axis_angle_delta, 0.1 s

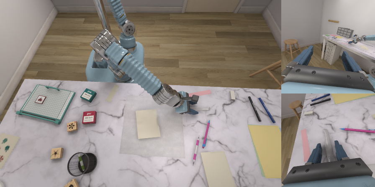R 500 -505 21, 77 1 -64, 1 -100 -1, 43. L 343 292 203, 68 -73 -7, -74 -68 -2, 94. Camera 270 -743 651, -7 43 -90, 100 7 -4

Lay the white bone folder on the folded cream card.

right position: 0.0 0.1 -0.3; rotation: -0.95 0.12 -0.28 0.3; gripper: 4.2
left position: 0.0 0.0 0.0; rotation: -0.46 -0.89 0.08 0.1
